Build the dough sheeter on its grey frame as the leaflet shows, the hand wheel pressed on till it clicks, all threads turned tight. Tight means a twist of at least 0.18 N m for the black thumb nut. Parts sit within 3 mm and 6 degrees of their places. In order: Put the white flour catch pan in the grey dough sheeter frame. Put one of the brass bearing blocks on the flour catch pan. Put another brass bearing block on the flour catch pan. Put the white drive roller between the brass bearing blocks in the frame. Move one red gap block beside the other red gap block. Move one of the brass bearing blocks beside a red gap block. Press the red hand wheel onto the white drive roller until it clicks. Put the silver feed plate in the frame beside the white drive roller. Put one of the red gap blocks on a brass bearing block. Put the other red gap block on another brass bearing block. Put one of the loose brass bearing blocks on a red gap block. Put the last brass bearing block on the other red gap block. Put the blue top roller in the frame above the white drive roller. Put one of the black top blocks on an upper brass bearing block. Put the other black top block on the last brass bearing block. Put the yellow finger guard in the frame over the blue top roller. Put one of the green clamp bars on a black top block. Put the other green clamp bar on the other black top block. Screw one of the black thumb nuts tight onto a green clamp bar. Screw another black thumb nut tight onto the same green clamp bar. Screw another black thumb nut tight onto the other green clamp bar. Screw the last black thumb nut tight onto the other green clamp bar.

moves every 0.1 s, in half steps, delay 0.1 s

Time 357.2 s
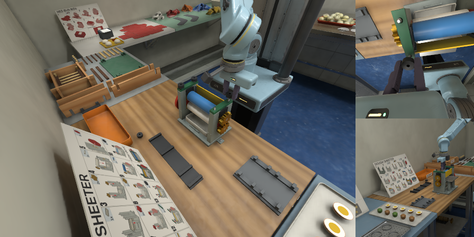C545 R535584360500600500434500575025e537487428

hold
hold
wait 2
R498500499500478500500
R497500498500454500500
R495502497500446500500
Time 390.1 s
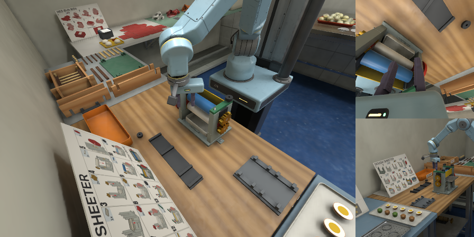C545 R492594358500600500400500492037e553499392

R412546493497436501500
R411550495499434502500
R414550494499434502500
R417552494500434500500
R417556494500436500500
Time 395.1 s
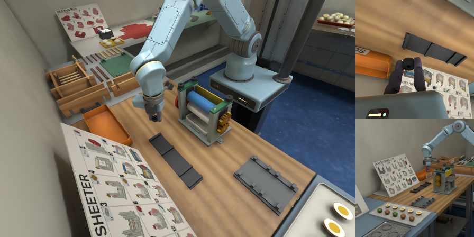C545 R474605354499600500597501476024e519508406

R541472497499424497500
R543474498500424500500
R542474495500424500500
R541474497498424499500
R541476497499424497500
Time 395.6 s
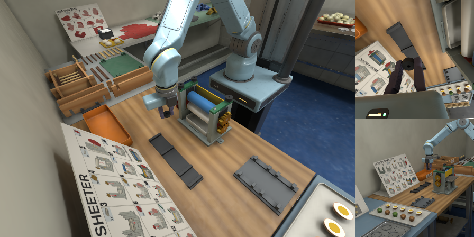C545 R486597353500600500588500547024e522502412

R543476498501424498500
R544476496500424500500
R544476496498424499500
R544478496499424497500
R544478496500424500500
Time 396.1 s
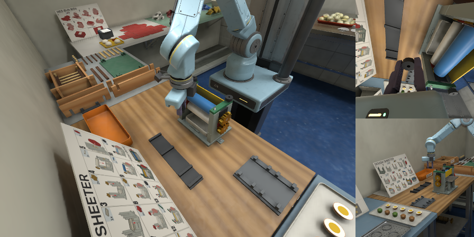C545 R498590352500600500533500594024e525497417

R544478496500424500500
R547480496501422498500
R552482495499424497500
R558480497498428499500
R558492497500450500500
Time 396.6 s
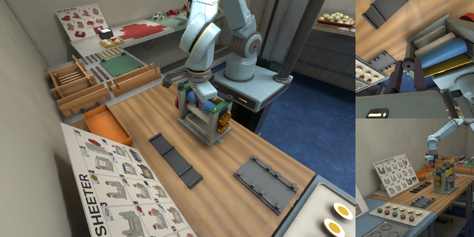C545 R511584350501600500462501592024e527494421

R549506495500474500500
R529508496
R510502500500498500500
R500500500
hold
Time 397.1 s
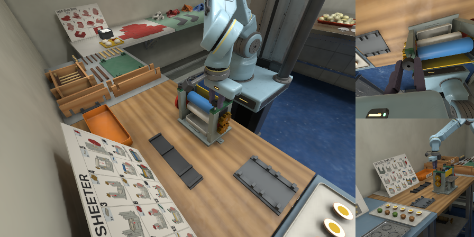C545 R521584350500600499440501580024e530493421

hold
hold
hold
R498500499500478500500
R497502498501454498500
R495504497501444498500
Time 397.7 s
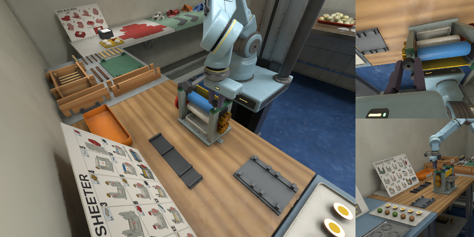C545 R521584349500600499431501572024e529493421

R496506495500448500500
R499506497500466500500
R498510499500486500500
R500514500
R500516500500506500500
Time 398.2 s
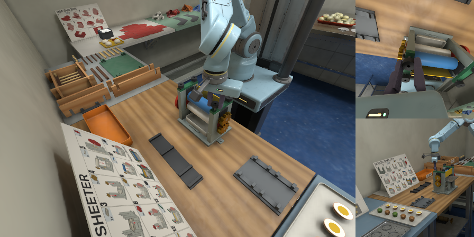C545 R520586349500600500411501547024e525495421

R503510502500532500500
R504506505500562500500
R507506507500588500500
R508506506500600500500
R509506504502608501500
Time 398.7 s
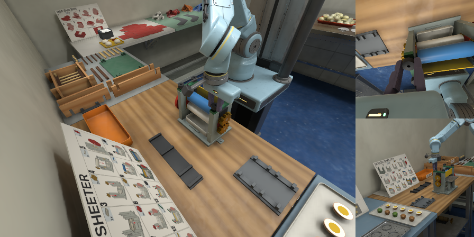C545 R521587350501600499446501584024e528494420

R511506502501606503500
R512504501501606503500
R511504498502606501500
R511504495502608501500
R509504494502606501500
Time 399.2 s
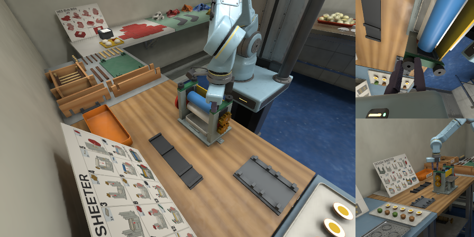C545 R524588350500600499542501591023e538490417

R508504491502608501500
R507504490502610501500
R505504489502610501500
R502504487502612501500
R499504487502612501500
